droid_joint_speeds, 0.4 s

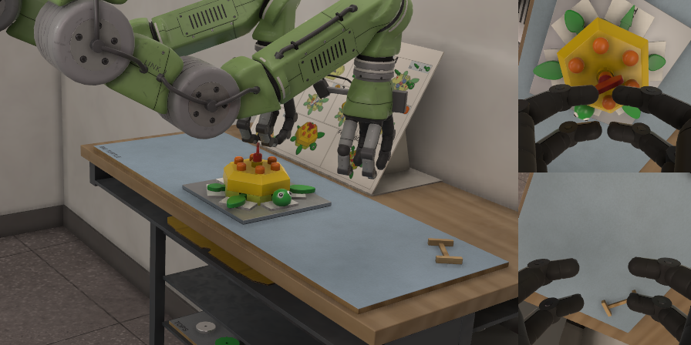R joints 7 -7 56 69 105 165 65, 495 -251 129, 0 0 -100, 84 54 0, 40, tips 19 -28 131, 18 28 131, -18 28 131, -18 -28 131. L joints -28 -2 59 55 122 145 -5, 481 -12 112, 0 0 -100, 91 42 0, 11, tips 19 13 131, 18 -13 131, -18 -10 130, -18 11 130. Torso joints 732. Base. Camera -344 -1142 522, 55 77 -31, 82 -57 5

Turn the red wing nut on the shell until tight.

[0.00, 0.00, 0.00, 0.00, 0.00, 0.00, 0.00, 0.68, 0.000, 0.000, 0.000, 0.000, 0.000, 0.000, 0.000, 0.000, 0.000, 0.000, 0.000, 0.000, 0.08, 0.20, -0.46, 0.39, -0.22, 0.27, 1.93, 0.87, 0.000, 0.000, 0.000, 0.000, 0.000, 0.000, 0.000, -0.004, 0.000, 0.000, 0.003, 0.001, 0.000, 0.000, 0.000, 0.000]
